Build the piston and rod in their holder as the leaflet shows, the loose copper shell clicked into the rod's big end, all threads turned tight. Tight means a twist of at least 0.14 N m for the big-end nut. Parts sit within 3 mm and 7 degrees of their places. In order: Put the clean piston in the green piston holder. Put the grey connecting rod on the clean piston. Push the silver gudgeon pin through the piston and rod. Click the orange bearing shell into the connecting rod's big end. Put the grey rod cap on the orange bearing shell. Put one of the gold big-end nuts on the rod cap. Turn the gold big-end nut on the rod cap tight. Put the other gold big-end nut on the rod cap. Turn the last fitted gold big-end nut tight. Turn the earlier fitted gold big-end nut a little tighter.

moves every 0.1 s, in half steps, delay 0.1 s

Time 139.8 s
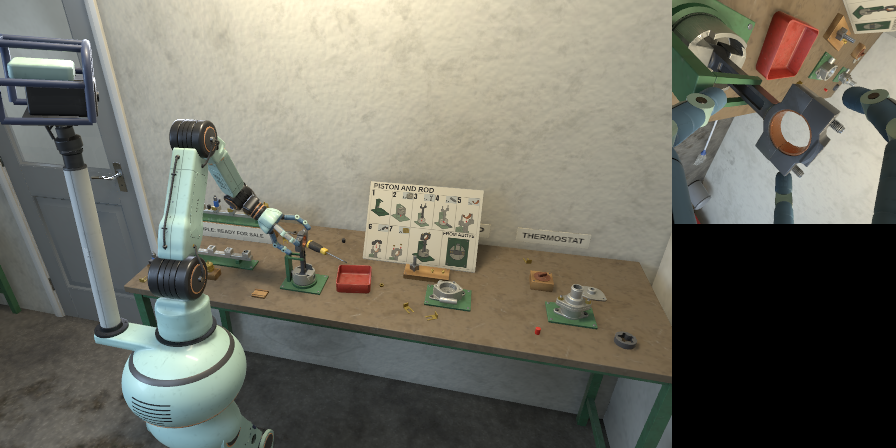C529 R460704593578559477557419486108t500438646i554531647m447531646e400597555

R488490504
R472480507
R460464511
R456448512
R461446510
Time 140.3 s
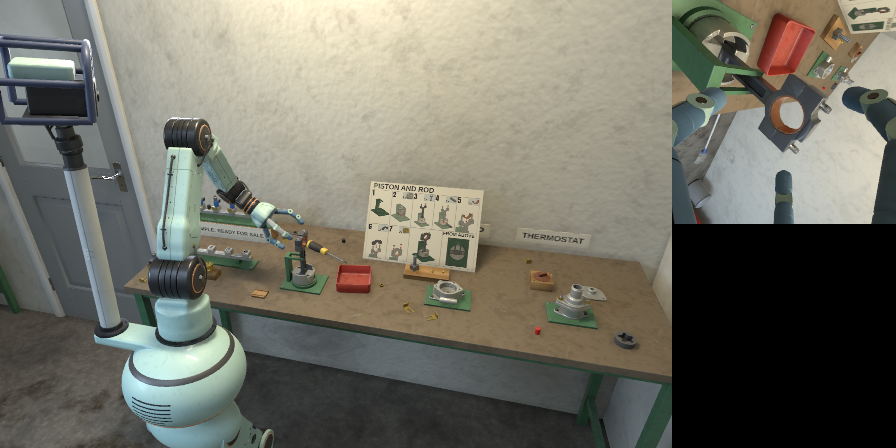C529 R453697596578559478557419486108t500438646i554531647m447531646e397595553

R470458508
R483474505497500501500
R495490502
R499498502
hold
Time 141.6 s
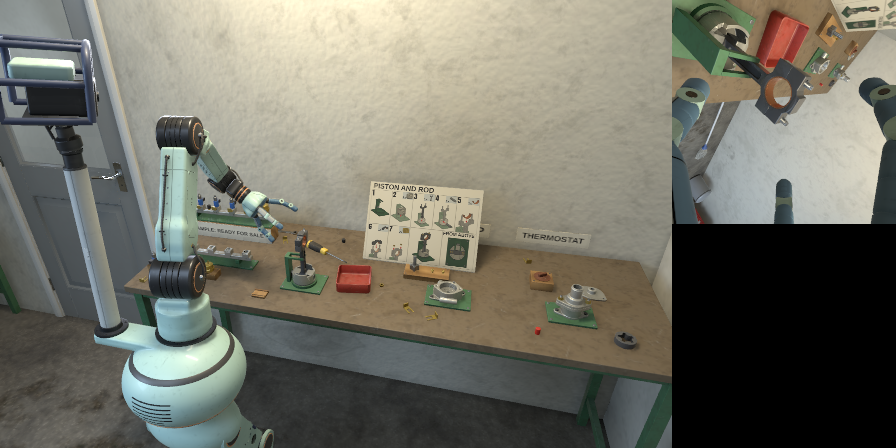C529 R448689597578559477557419487141t500422648i568539647m431540647e394592548

hold
hold
R509492499497502516500t500511500i491494500m510494500
R522484497494502534500t500513500i490494500m511494500
R541474491497498556500t500511500i491495500
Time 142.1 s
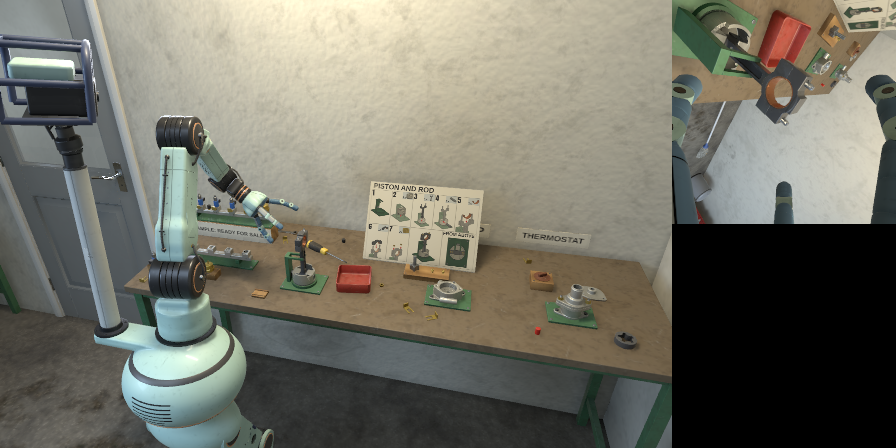C529 R448689597575562476561422487142t500421647i568539647m431540648e395592547

R553466489507490572500t500507500i491495500m508496499
R562458488527476569500t500506500i490495500m508495499
R567456485544466556500t500505500i491495500m509495500
R569462484545456529500t500506500i491495500m510494500
R568472488540450499500t500507500i491494500m510494500
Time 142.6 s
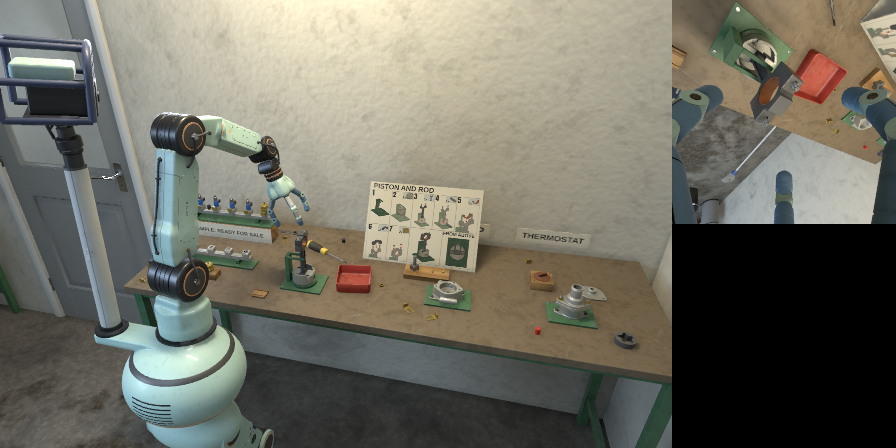C529 R462680594532595497595468493108t500436647i552530647m447531647e399585528

R566480487534446482500t500507500i490494500m510494500
R569488486518442468500t500508500i490494499m510494499
R571494485503436456500t500508499i490494494m510494494
R570502488487432453500t500508500i489494490m510494490
R570506488475432449500t500508500i489494488m511494488
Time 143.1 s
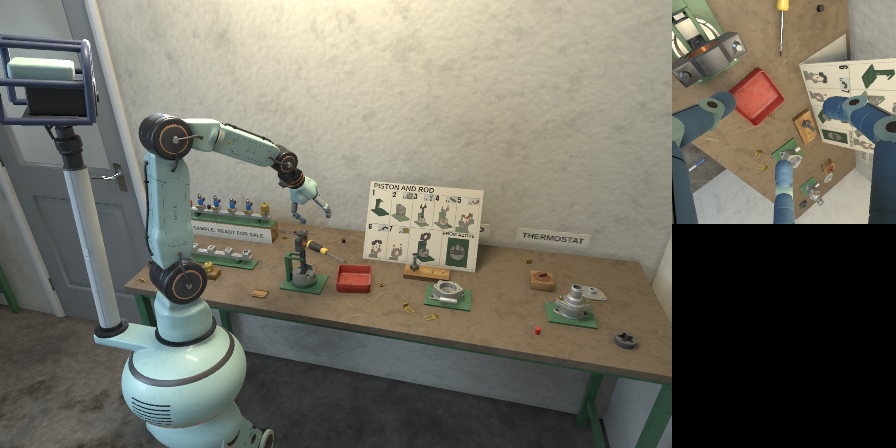C529 R482675591537585536581451533077t500447647i538522645m463522645e396583519

R570512488467430450500t500512494i490495491m510494491
R568518488461430455500t500512490i491495495m510495495
R569526490454430461500t500512488i492495498m509495498
R567536490453430465500t500511491i495497499m505497499
R567546492453426471500t500509495i496497500m504497500
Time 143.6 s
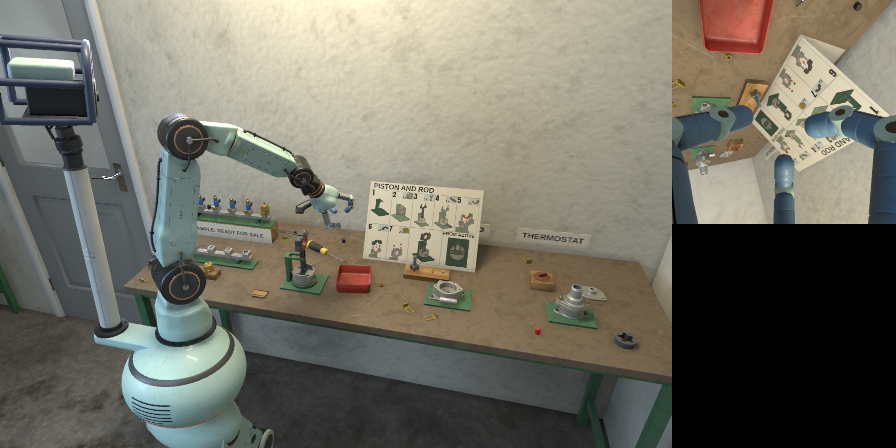C529 R501679587547580538517450585041t500465637i522513633m478513633e406586525

R565554491453426477500t500506498i496498500m503498500
R563568490454424486500t500505500
R562580492454420492500t500504500
R562590492458418500500t500506500
R558596493464422511500t500504498i497498498m503498498
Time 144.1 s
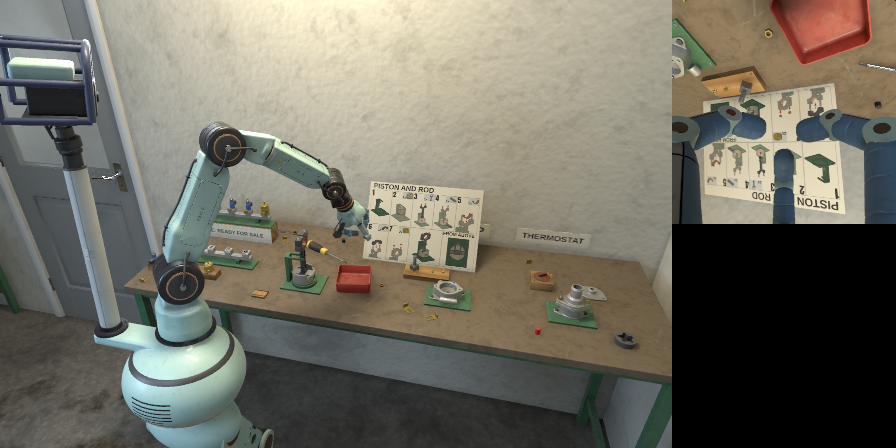C529 R519696584535588531445492583026t500476633i517510632m483510632e428596534

R555600494469422515500t500502500i500500501m500500501
R553602495475422517500t500502499i497498498m503498498
R548600496481426519500t500501501i501501501m499501501
R544596496488436517500
R527576501494458511500i502501501
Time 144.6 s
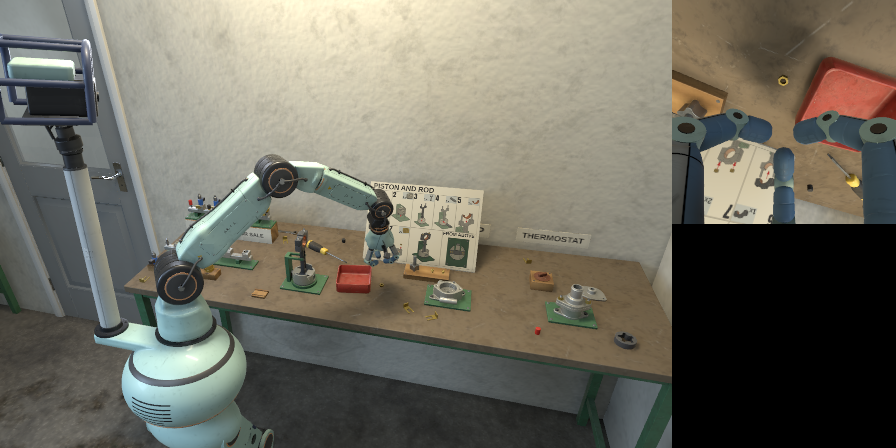C529 R532724582501598519403496525020t500481632i515509631m485509631e458624542

R509550503499482504500
R501524504
R499508502
hold
hold
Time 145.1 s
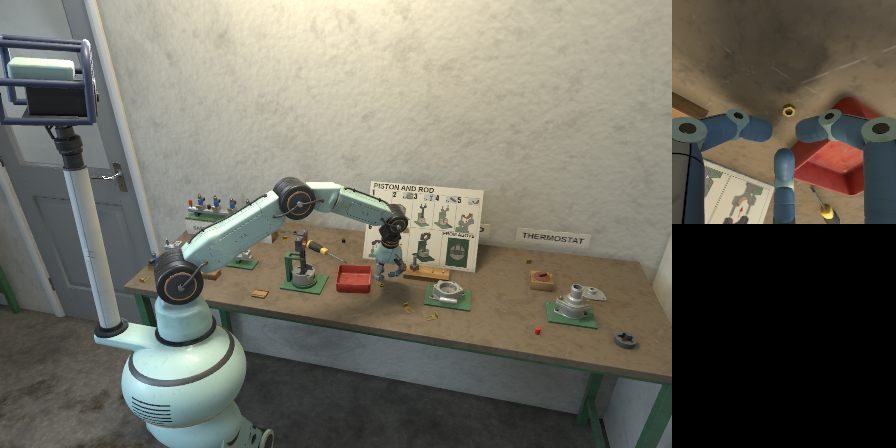C529 R535736582492598516401491506022t500481633i517510632m483510632e466638544

R495516502500490500500
R490532503500480500500
R492540506500482500500
R494538506500488500500
R494532504
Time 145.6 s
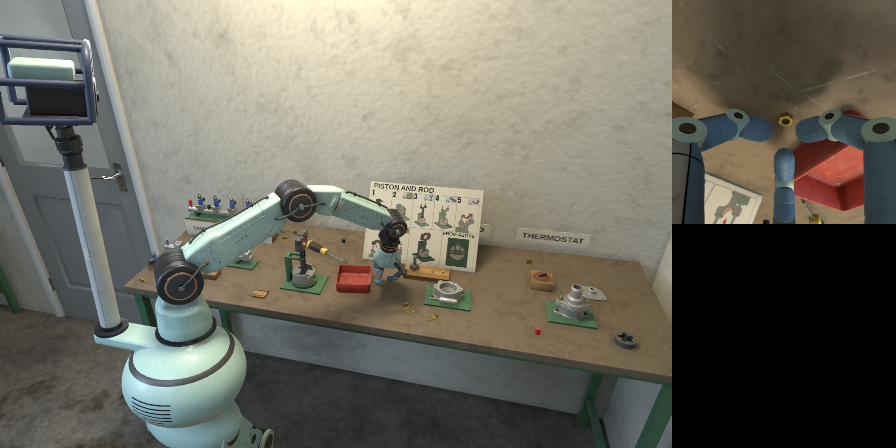C529 R534742583490598515400491496023t500481633i517510633m483510632e467641545

R497524503
R499514502
hold
hold
hold
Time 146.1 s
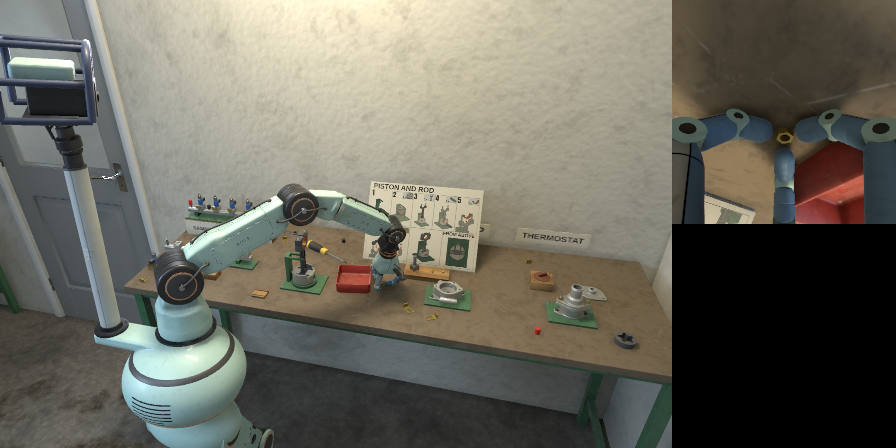C529 R533748584490598514401491494023t500481633i517510633m483510632e468645546

R500502500
R500504500
R500508500
R500508500
R500500500
Rt500499501
R500500500
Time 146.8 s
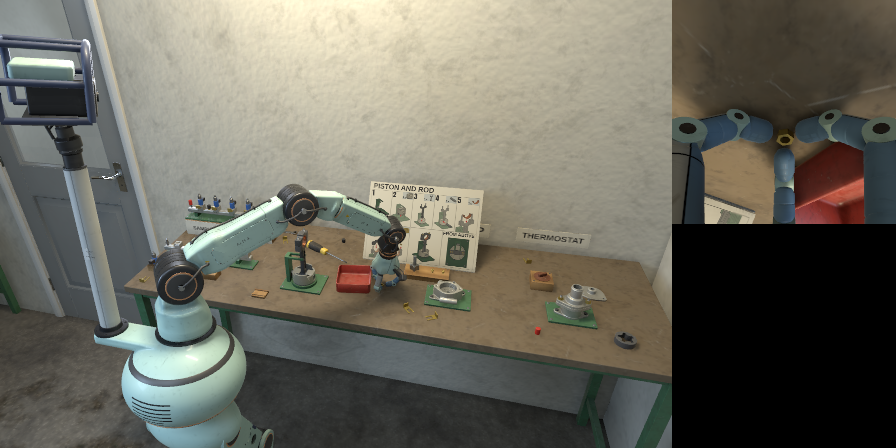C529 R533748584490598514401491494022t500481632i517510632m483510632e468645546

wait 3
Rt500505500i496498500m504497500
hold
Ri496497500m504497500
Rt500504500i496497500m504498500
Rt500504500i496497500m504498500
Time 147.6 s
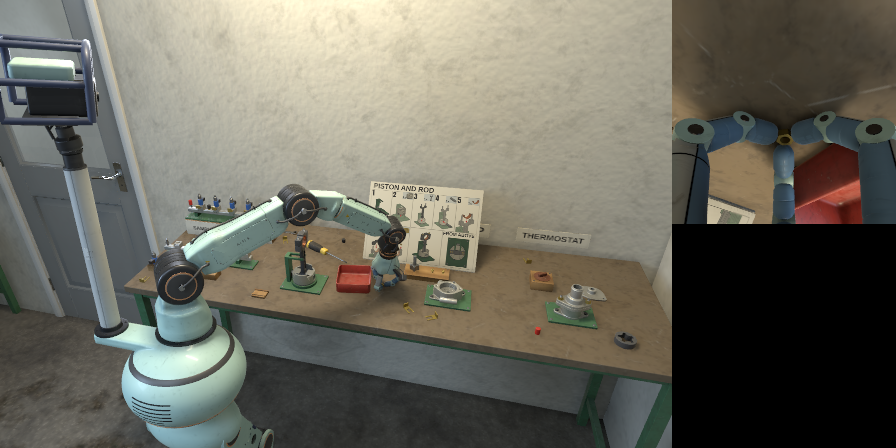C529 R533748584490598514401491494013t500486632i513507632m487507633e468645546

Rt500504500i496498500m504498500
Rt500500499i499499499m502499499
Rt500501498i496498497m504498497
Rt500502498i495498496m505497496
Rm504498497
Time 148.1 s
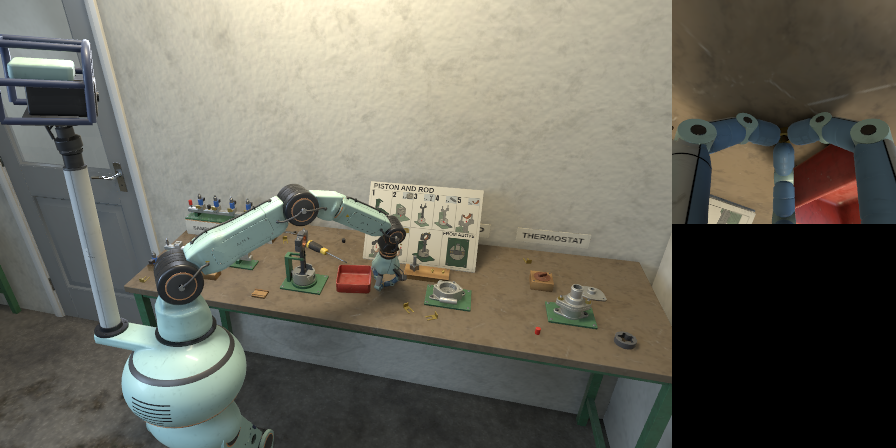C529 R533748584490598514401491494009t500488632i511506633m490506632e468645546

hold
Ri496497497
Rt500503498m505498497
R500494500i495496496
R500472500t500504498i494496496m506497496
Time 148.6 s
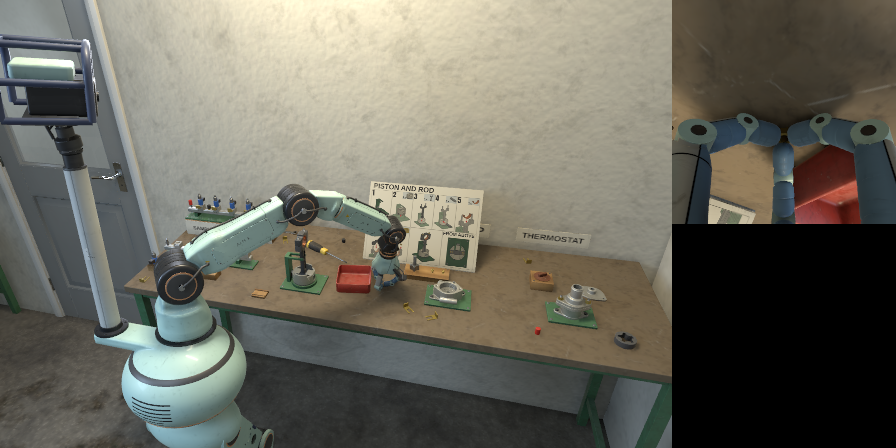C529 R533748584490598514401491494008t500488632i510506632m490505632e468645546

R496444501501502496500m506497496
R481420500503510486500
R466404499506516477500t500504497i494496495
R452396498511522470500
R446396498514526465500
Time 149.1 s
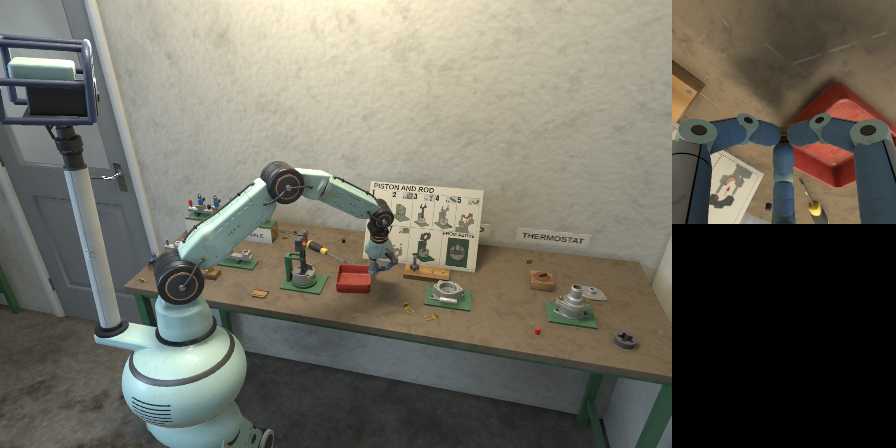C529 R529729584504598518400504502008t500488632i510506632m490505632e459626544

R441398498516528465500
R437404499517530470500
R430408499519530475500
R422416500522530480500
R411426501525530490500
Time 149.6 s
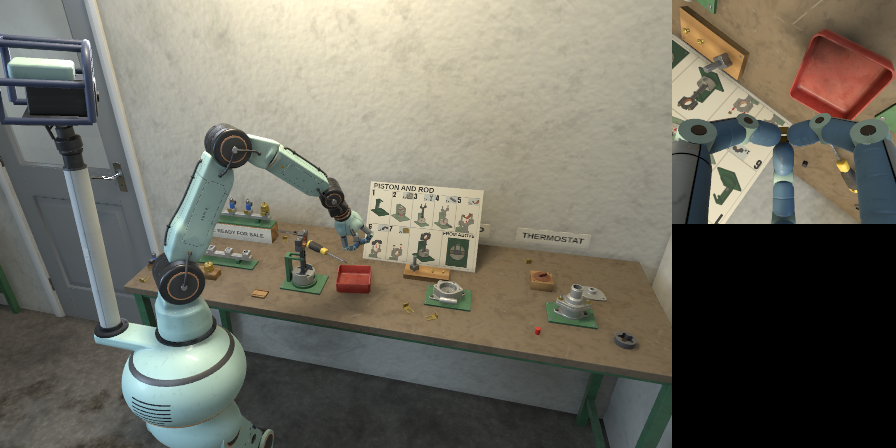C529 R513701584539587529410530533008t500488632i510506632m490505632e428596535

R403440500525528502500
R398452500523528514500
R393460503519526526500
R391468504508522539500
R390476506495520551500
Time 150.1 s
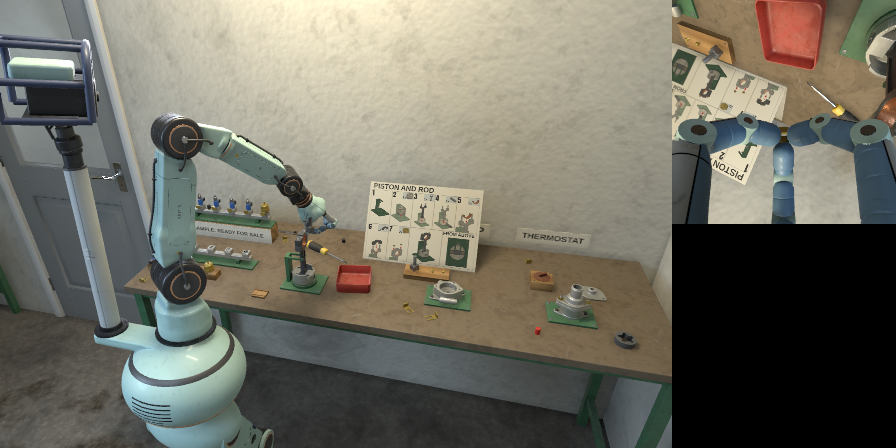C529 R485686585540585535421513560008t500488632i510506632m490505632e401585523

R397488509477518560500
R415500506467514558500i495495496
R448518503474508538500
R478528501486504516500
R494518498
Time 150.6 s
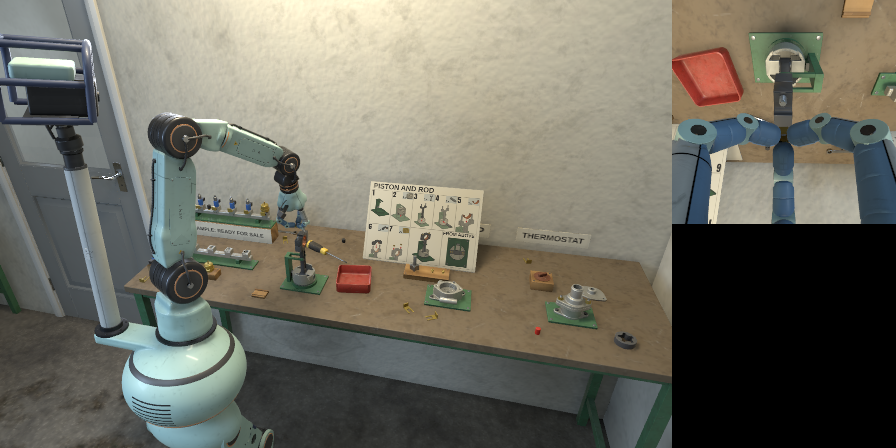C529 R462686586506599515430494571008t500488632i510506632m490505632e399584523

R500504500499500504500
hold
hold
R500502500500498500500
hold
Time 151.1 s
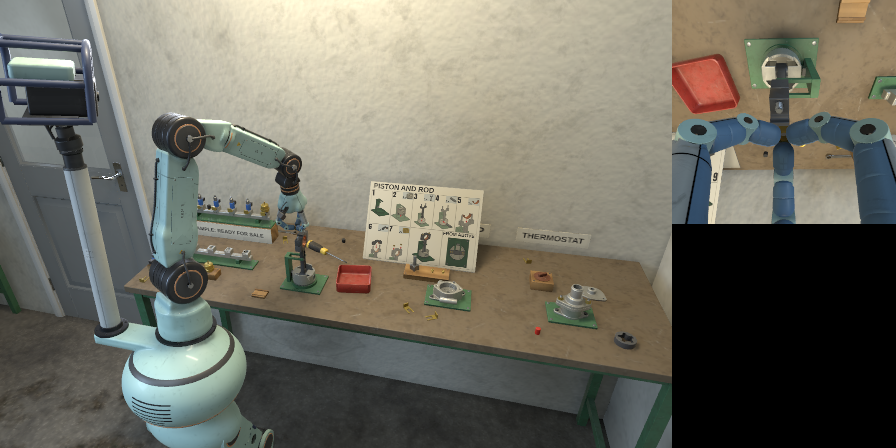C529 R462687586504599514430493571008t500488632i511505632m490505632e401585525

R503510499
R506524496498498499500
R506528496
R505524498
R503516499
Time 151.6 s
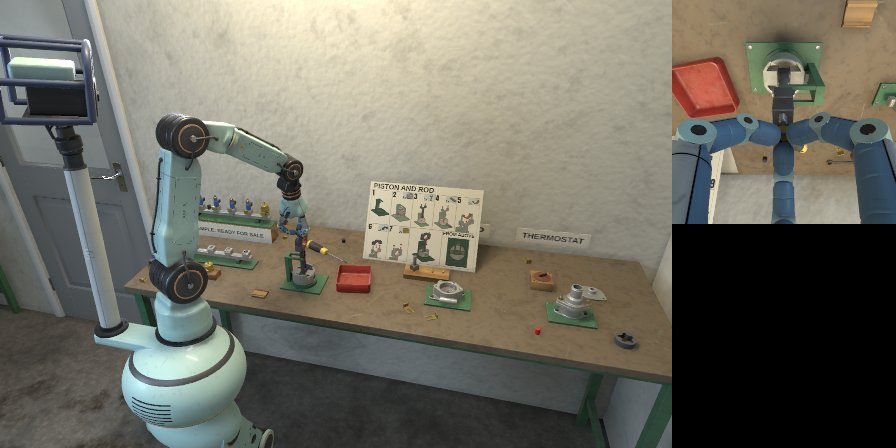C529 R463692585504599513429494570008t500488632i511505632m490505632e403586527

hold
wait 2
R500502500
R500506500
R500508500
R500500500
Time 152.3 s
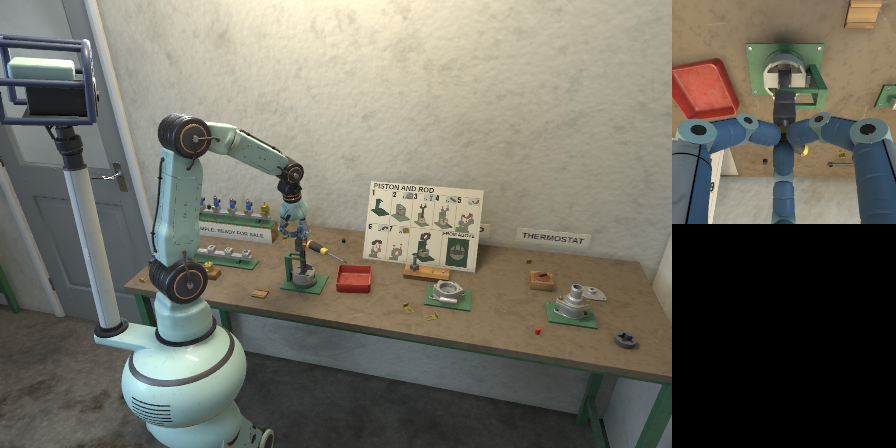C529 R463694585505599513429494570008t500488632i511505632m490505632e404586527

hold
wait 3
Ri494497496
hold
R499502502
R499506502499500497500
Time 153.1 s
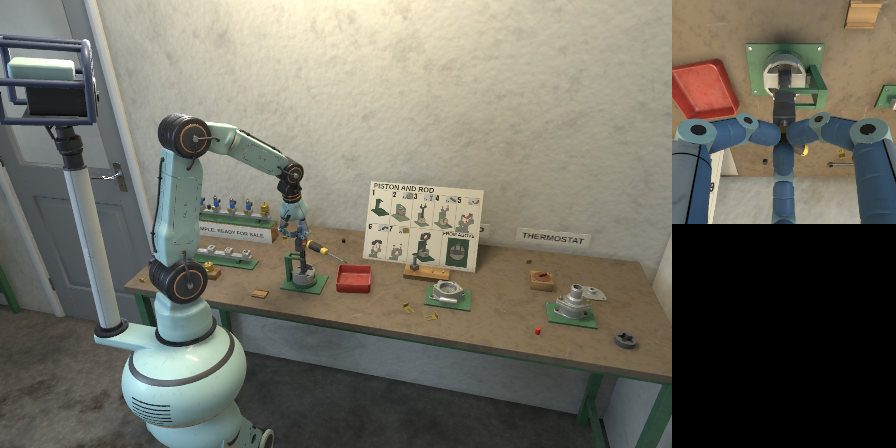C529 R463694585505599513429494570008t500488632i511505632m490505632e404586527

R502508501
R502508501500500500500
R501508503
R500500500
hold
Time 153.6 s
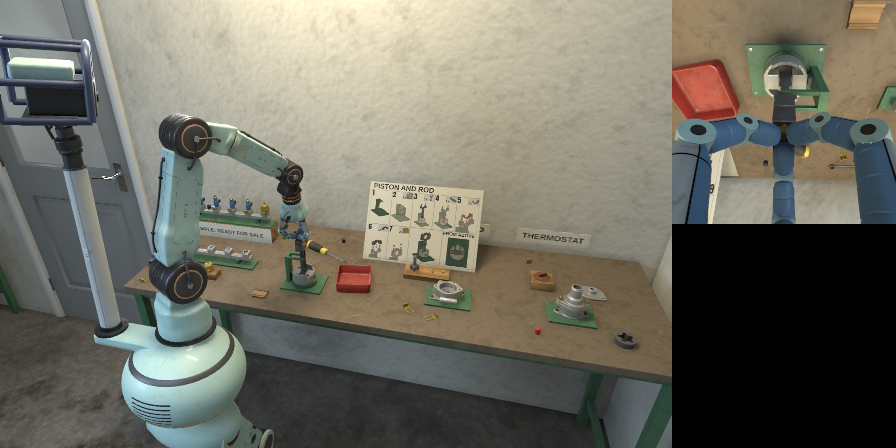C529 R463695585505599513429495570008t500488632i511505632m490505632e404586528

hold
hold
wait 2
R499500502502542505500
R499500502504586512500
R502500501504602514500
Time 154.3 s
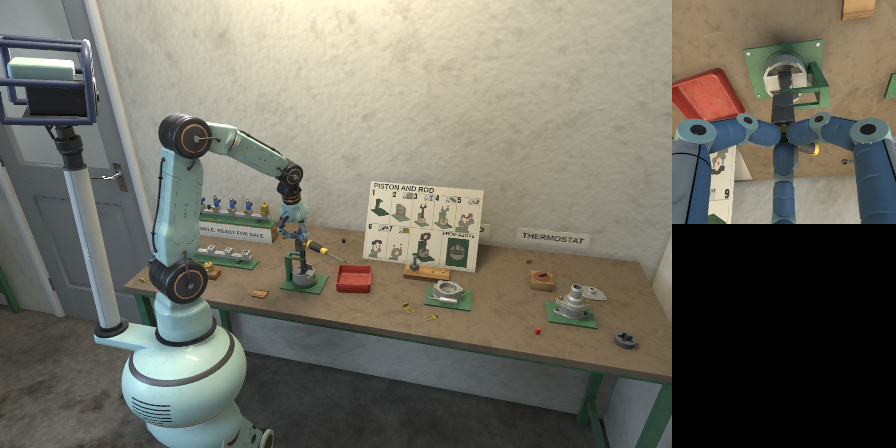C529 R463695585505599513446492584008t500488632i511505632m490505632e404586528

R502500501504600514500
R499500502504602512500i493498495m505496496
R499500502506602513500
R499500502506602513500
R500500500505602515500
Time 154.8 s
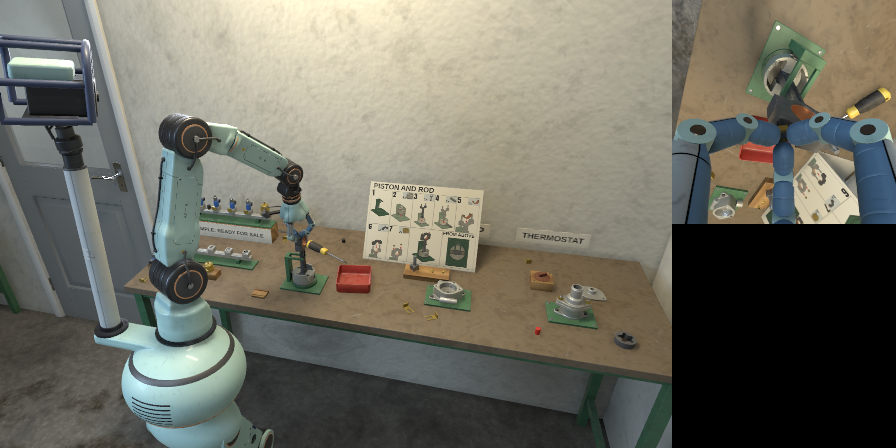C529 R463695585505599513540486591008t500488632i511505632m490505632e404586528

R500500500505600515500
R502502501504600514500
R501502503504600512500
R499500502504602512500
R499500502506600513500
